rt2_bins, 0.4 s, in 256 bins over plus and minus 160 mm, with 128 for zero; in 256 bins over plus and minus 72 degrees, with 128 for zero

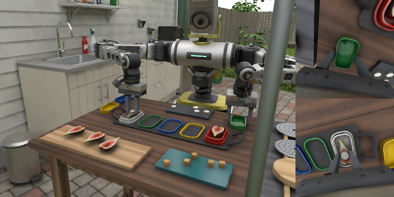R 409 -202 44, 0 0 -100, -7 -100 0, 30. L 281 216 25, -21 -1 -98, 5 -100 0, 64. Base. Camera 1248 250 407, -86 -39 -31, -41 91 0

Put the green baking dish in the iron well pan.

0 128 128 132 128 128 128 168 128 127 133 128 128 128 131 128 128 128
